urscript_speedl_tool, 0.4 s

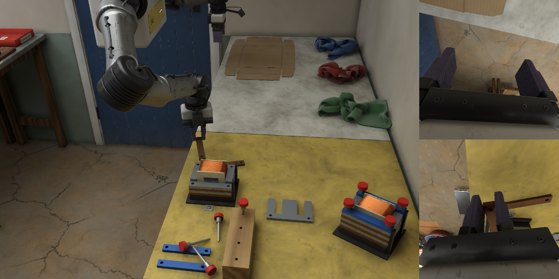R -67 712 1148, 1 100 -3, 99 -1 11, 19. L 16 614 1815, 0 100 0, -13 0 -99, 94. Base. Camera 793, -2 54 84, 100 4 0

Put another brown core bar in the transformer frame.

speedl(in_tool([-0.103, -0.026, -0.132, -0.02, 0.02, -0.76]), a=5) # right
rq_move(254) # right
speedl(in_tool([0.000, 0.000, 0.000, 0.00, 0.00, 0.00]), a=5) # left
rq_move(0) # left
set_base([0.000, 0.000, 0.000])
